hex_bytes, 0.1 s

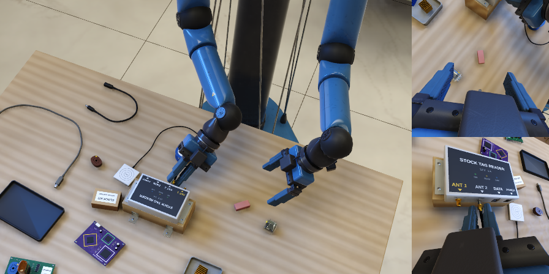R -7 1438 854, -60 61 -52, -79 -52 31, 15. L 243 1370 809, -57 82 -4, -6 1 100, 94. Base. Camera 1495, 4 82 57, 100 -5 0

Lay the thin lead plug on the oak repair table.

8007F48029D18019BFD84800800800800800800000800800800
